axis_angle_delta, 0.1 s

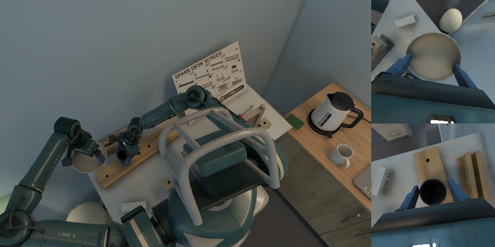R 474 146 101, -1 53 -85, 100 2 0, 72. L 444 250 314, 0 0 -100, 82 57 0, 103. Base. Camera -92 173 1220, 42 -29 -86, -56 -83 0

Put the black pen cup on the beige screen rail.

right position: 0.0 0.1 -0.1; rotation: 0.28 -0.88 -0.37 0.1
left position: 0.0 0.0 0.0; gripper: 10.6
